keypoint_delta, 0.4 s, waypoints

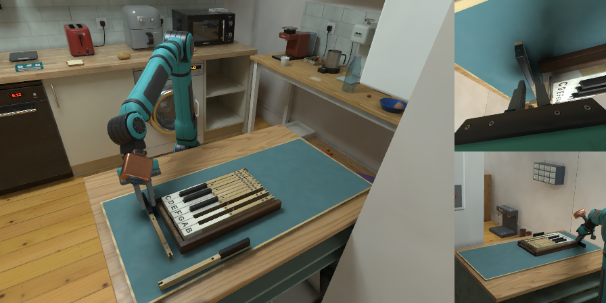R -206 584 591, 27 84 -47, 87 0 50, 19. Camera 1520, 2 55 83, 100 -4 0

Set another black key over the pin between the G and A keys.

R501500501514500508482500488
